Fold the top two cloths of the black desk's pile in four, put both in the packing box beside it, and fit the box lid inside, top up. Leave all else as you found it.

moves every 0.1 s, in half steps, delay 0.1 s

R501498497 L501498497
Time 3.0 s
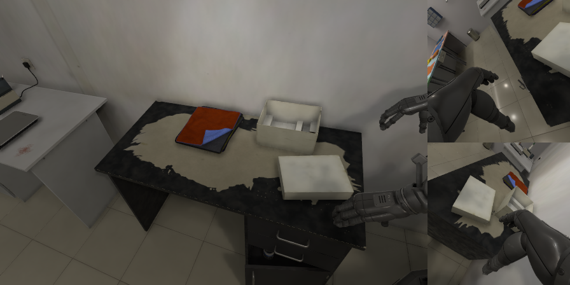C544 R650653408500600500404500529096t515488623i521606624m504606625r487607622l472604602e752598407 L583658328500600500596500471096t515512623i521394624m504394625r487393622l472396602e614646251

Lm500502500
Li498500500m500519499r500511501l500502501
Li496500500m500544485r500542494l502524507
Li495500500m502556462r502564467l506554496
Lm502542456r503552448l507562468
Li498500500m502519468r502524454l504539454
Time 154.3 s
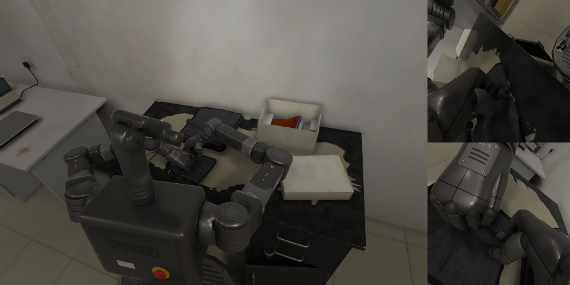C544 R454709441496600493409499541006t516523624i518544623m506545563r490541557l478542551e538666387 L445709421511597520409502541000t514465625i516444626m507455564r490458556l478459551e343669410

hold
Lm500500499
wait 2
R502490499t500514497i502489495e503490501 L501490497t502485495i502515494
R502476499t500512498i502491496 L504478495t502486496i502514495
R503454498501498502500t500511498i501492496 L510456494500498500500t502488496i502512496
R502438496501496502500t500510498i501493497 L516438491500496500500i502511496
R502424496501494502500 L519422489500494500500t502489497
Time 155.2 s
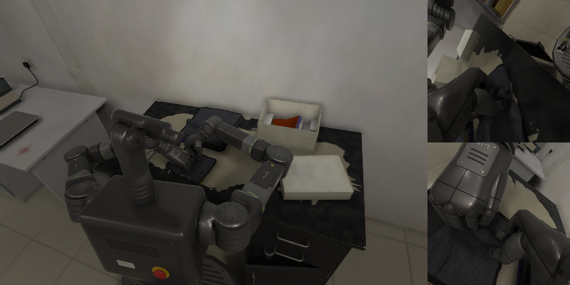C544 R454705441496600493409499541006t516523624i519544623m506545563r490543556l478542551e539663387 L445706421511597520409502541000t514465625i516444626m507455562r489457556l478458551e344667411

R504418495500494500500t499510498i496496498 L521416488500494500500t501489497i501510497
R510418494t500509499 L525418488
R520426491500496500500e512460500 L532422487500496500500t501490497m500500501e537460529
R533436486i501495498 L541434483r500500501e546462529
R545444481m500500501 L550442478
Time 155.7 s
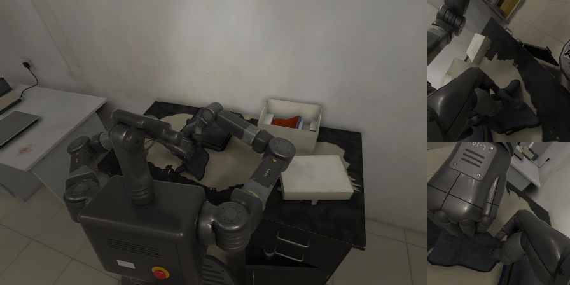C544 R456687440495600493407498537007t515523624i518544623m506545563r490543556l478542551e540655388 L451687419510597520407502537001t514466625i516444626m507455563r489457556l478458551e350659417

R550450478r500500501 L553450476l501500501
R549458477 L550458478
R538466483 L538468483r500501500
R525476488l500500501 L525476488m500500501
R512488493 L510488494
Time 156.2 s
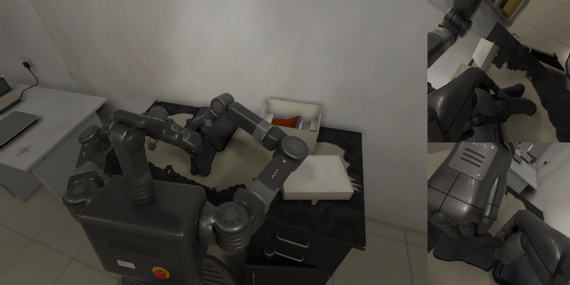C544 R467676436495600493407498537006t515523625i518545624m506545564r490543557l478542551e548650383 L462676414510597520407502537001t514466625i516444626m507455563r490457557l478458552e363652423

Ri501495498
L499498498
hold
hold
hold
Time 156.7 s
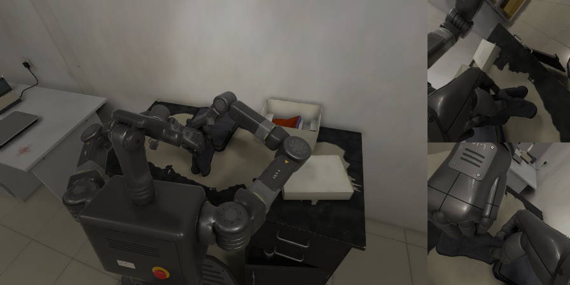C544 R468675435495600493407498536006t515524625i518545624m506545564r490543557l478542552e549649382 L464674414510597520407502537001t514466625i516444626m507455564r490458557l478458552e365652423

hold
hold
hold
hold
hold
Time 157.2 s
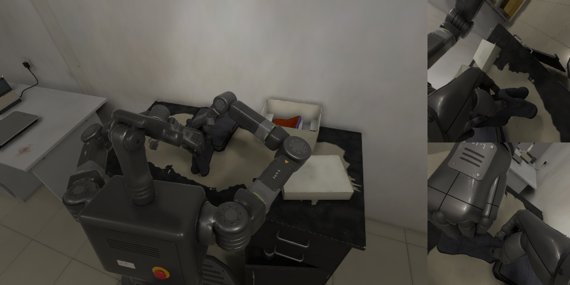C544 R468675435495600493407498537006t515524625i518545624m506545564r490543557l478542552e549649382 L464674414510597520407502537001t514466625i516444626m507455564r490458557l478458552e365652423

hold
hold
hold
hold
hold
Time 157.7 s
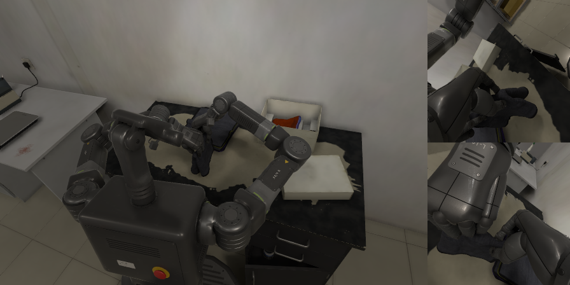C544 R468675435495600493407498537006t515524625i518545624m506545564r490543557l478542552e549649382 L464674414510597520407502537001t514466625i516444626m507455564r490458557l478458552e365652423

hold
hold
hold
hold
hold
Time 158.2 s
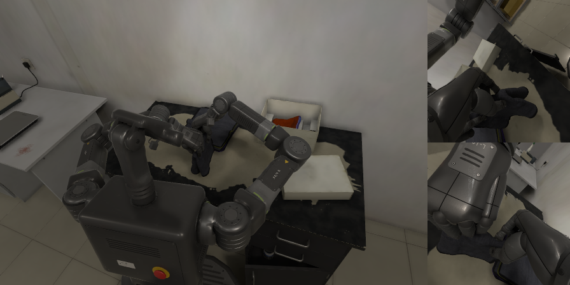C544 R468675435495600493407498537006t515524625i518545624m506545564r490543557l478542552e549649382 L464674414510597520407502537001t514466625i516444626m507455564r490458557l478458552e365652423

hold
hold
hold
hold
hold
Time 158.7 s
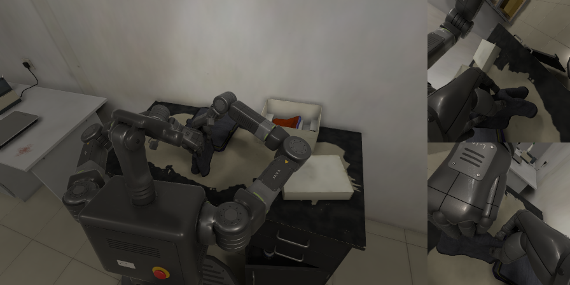C544 R468675435495600493407498537006t515524625i518545624m506545564r490543557l478542552e549649382 L464674414510597520407502537001t514466625i516444626m507455564r490458557l478458552e365652423

hold
R496504500 L497506499
R492514502 L492514502
R482528505 L482528505
R473538509 L473538509
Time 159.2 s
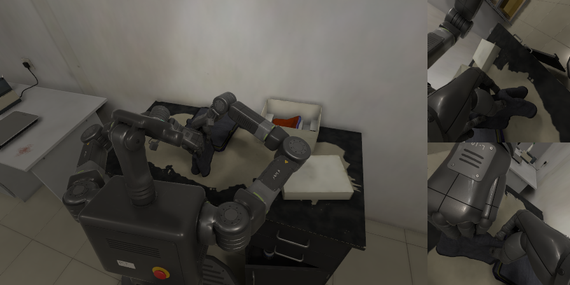C544 R468676436495600493407498536006t515524625i518545624m506545564r490543557l478542552e548650383 L463676414510597520407502537001t514466625i516444626m507455564r490458557l478458552e364653423

R463546512 L461546513
R456548516 L454548517
R450548517 L450548517
R448548518 L450550517
R450550517 L448550518
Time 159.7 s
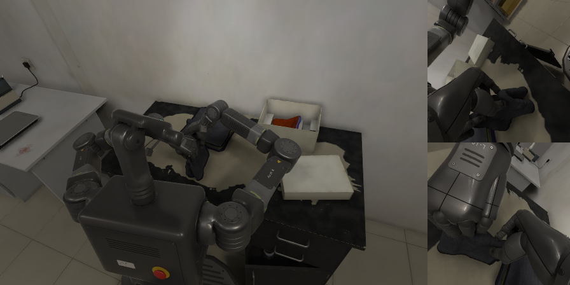C544 R459687439495600493407498536006t515524625i518545624m506545564r490543557l478542552e542655387 L454687418510597520407502537001t514466625i516444626m507455564r490458557l478458552e354659418

R451548519e458518524 L448550518
R450548517e457516522 L450548517e450512469
R451546519 L451548519
R454546517 L454544517
R458542515 L458542515
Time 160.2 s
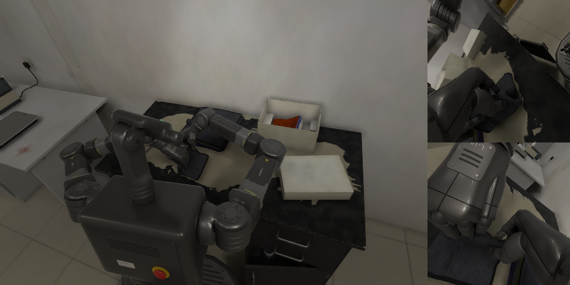C544 R448698443496600492407499536006t515524625i518545624m506545564r490543557l478542552e532660392 L443698422510597520407502537001t514466625i516444626m507455564r490458557l478458552e341664410

R467532510 L467532512
R479520507 L479522507
R492508502 L490508503
hold
hold
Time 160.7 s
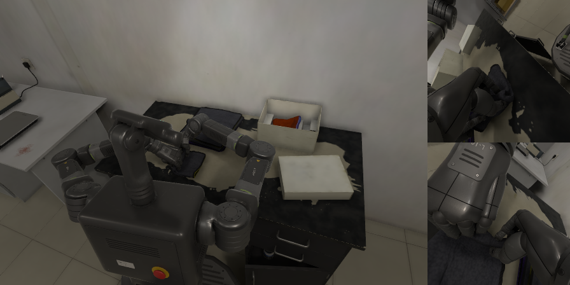C544 R439707447496600493407499536007t515523625i518545624m506545564r490543557l478542552e525664394 L435706425510597520407502537001t514466625i516445626m507455564r490458557l478458552e335666405

hold
Rm500500501 Li501509497l500501500
Rt500503499i499505501m500499503r500499502l501499501 Lt501499499i500499499m500500502r500500502l500501501
Rt500494500i497524504m500500506r500499504l501497503 Lt501516501i499480501m500501505r500501504l501503503
Rt500488500i497532503m500500506r500499504l501497505 Lt501528500i499471500m499501508r500502508l500501504
Rt500487500i497535500m500500506r500499503l500499506 Lt501529499i499469499m500501504
Rt500489500i499522497m500499505r500500502l500500504 L501498497t500518498i500480498m500500502r500501505l500500502
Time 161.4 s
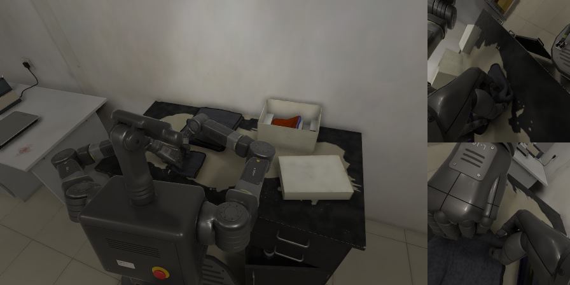C544 R439707447495600493407498536019t515519624i516562628m506544569r490542561l479539555e525664394 L434706425510597520407502537021t515479626i515429627m507456569r490459561l479461555e335665405

Rt500492500i500510498m500500502r500500502 Lt500507499i500492499m500500503l501500502
Rt500495499m500500502r500500502l500500501
Rm500500501r500500502 Ll500500502
Rr500500502 Ll500500502
Rt501500500
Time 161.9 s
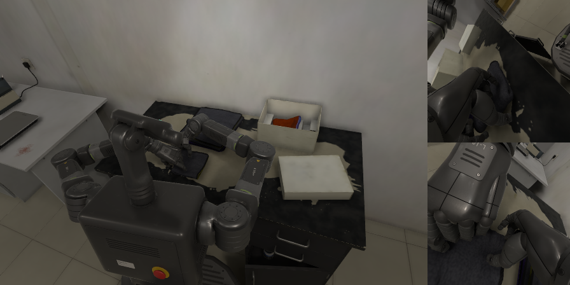C544 R439707447495600493407498536041t515508624i515583625m506544574r490541564l478539559e525664394 L434706425510597520407502537048t515496624i515410625m506456574r490460566l479460558e335665405

Rt500501500r500499501 L500498500
L497498499
R501494497t500502501r500499501 L496494500
R501488497t500502501 L494488501
R500476496499500498500t500503501 L489476501500496500500
R499470494501500497500t500502500 L479464503498492501500
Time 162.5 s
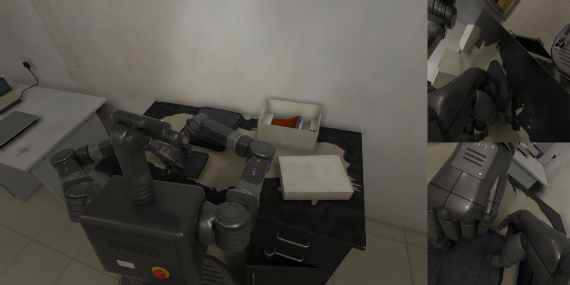C544 R439706446495600493407498536040t515509624i515583625m506544574r490540566l478539559e525664394 L433706426510597520407502537048t515496624i515410625m506456574r490460566l478461559e334665404

R492470486501500493500 L454462508494482501500
R490480478503500489500 L426466515491472500500
R486492471501498486500 L402474519489462501500
R485498469503498485500 L394478519488458502500
R484500468503498485500 L392480520488456502500
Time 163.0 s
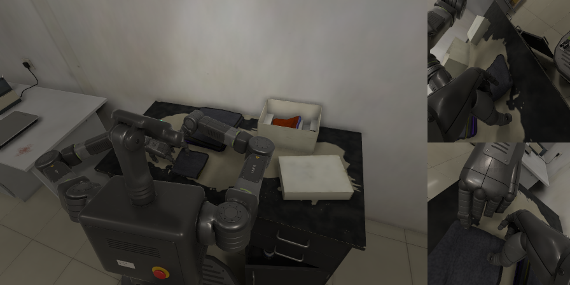C544 R438701443502600494407504536037t515511624i515583625m506544574r490540566l478539559e524659396 L420698428506598517402503520048t515496624i515410625m506456574r490460566l478461559e324659396

R486500471503500485500e484478509 L399480521489460501500
R491502475500500488500e486480508 L421484515492470502500
R493500483501500493500 L448490509494480501500
L474494503497488502500
hold
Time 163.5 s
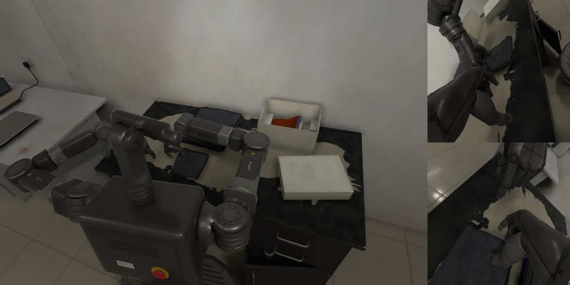C544 R435702437513599495408514536038t515511624i515583626m506544574r490540566l478539559e521655398 L398695432502600509400502491048t515496624i515410625m506456574r490460566l478461559e313651380

hold
hold
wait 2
L503498498
hold
hold
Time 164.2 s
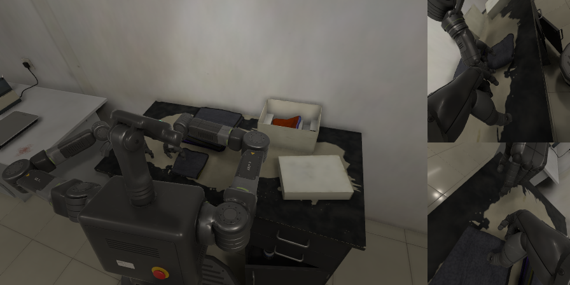C544 R434702437513599495408514536038t515511624i515583626m506544574r490540566l478539559e521654398 L397695432501600509401502488048t515496624i515410625m506456574r490460566l478461559e313651379

hold
R518498495502500503500t500502500i500497500
R537498493502498508500t500504500i500495500
R565498488505496513500t500504500
R584496486505494518500t500504500i500495500
R595496485506494519500t500504500i500495500
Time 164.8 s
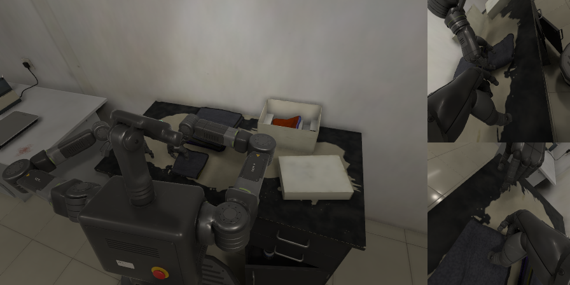C544 R440702436509600497407510535032t515514624i515579626m506544574r490540566l478539559e528657395 L397695432501600509401502488048t515496624i515410625m506456574r490460566l478461559e313651379

R595498485506494519500t500504500
R588504484507494517500t500504500e577522438
R580510487505494513500t501508499i501491499m500500499r500500499e566518442
R560518489503496510500t500501500i499499500m500499500r499500500
R541530491i499501500m500500501
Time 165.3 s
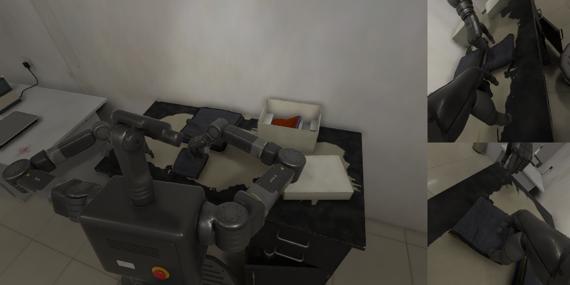C544 R461703434494600503405494530023t515520624i516573625m506544574r490540566l478539559e549663380 L397695432501600509401502488048t515496624i515410625m506456574r490460566l478461559e313651379

R521532493i499504500m500500501r500500501
R511526496t500499500
R505518497
R503514498
hold
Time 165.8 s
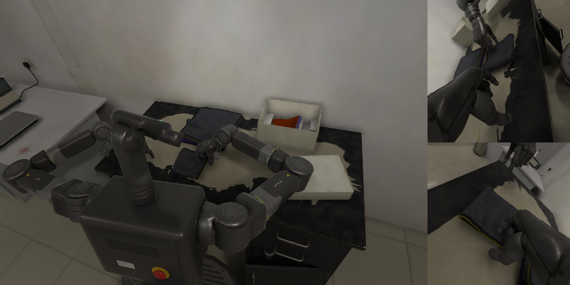C544 R467709433492600503405491529024t515520624i515574625m506543575r490540566l478539559e552667375 L397695432501600509401502488048t515496624i515410625m506456574r490460566l478461559e313651379

hold
hold
R503504498499500503500t500505500i500496500
R503504498501500506500
R501504497502502508500
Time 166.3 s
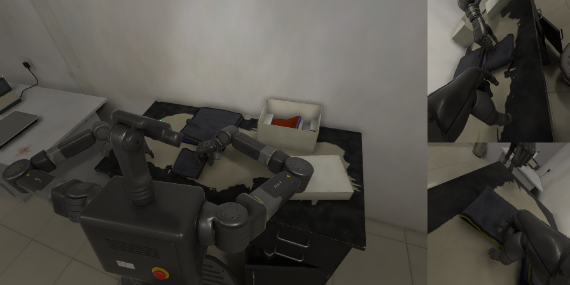C544 R467709433490599503405489529022t515522624i515574625m506543575r490540566l478539559e553667375 L397695432501600509401502488048t515496624i515410625m506456574r490460566l478461559e313651379

R499502498502502508500t500504500i500495500
R497502499501500506500
R496504500501500506500t500503500i500495500
R493504499503500505500t500503500i500495500
R493504499503500505500t500503500i500495500
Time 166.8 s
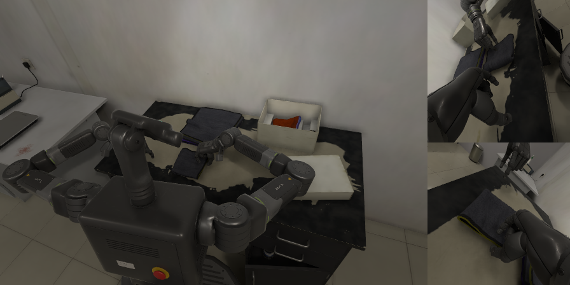C544 R466709433484599505406483529015t515527624i515569625m506543575r490540566l478539559e553670373 L397695432501600509401502488048t515496624i515410625m506456574r490460566l478461559e313651379

R493504499t500503500i500495500
R493502499499500503500t500503500i500495500
R493502499t499504500i500495500
R493502499t500504500i501495500
R493500499t500504500i501495500
